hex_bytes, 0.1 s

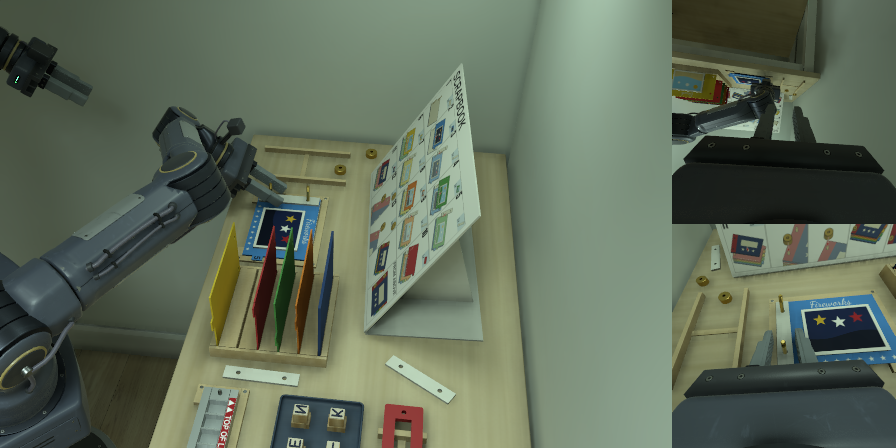R -96 943 1159, 82 57 -9, -11 0 -99, 31. L -455 775 1238, 82 57 -1, 1 1 100, 26. Base. Camera 966, 1 66 75, 100 -2 0

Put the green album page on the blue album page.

8697FF7B7800800800B838067F67F97DE7EA862C40800800800
